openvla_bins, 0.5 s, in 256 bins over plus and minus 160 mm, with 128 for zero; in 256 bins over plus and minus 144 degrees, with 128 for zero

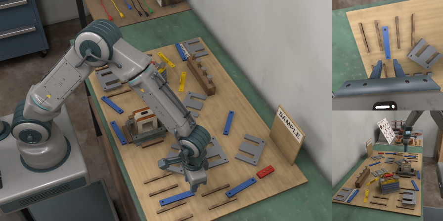R 76 226 1203, 1 65 76, -33 -71 62, 32. Base. Camera 1138, -1 -66 -76

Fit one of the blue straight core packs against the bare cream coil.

133 141 146 128 128 128 74 128 128 128
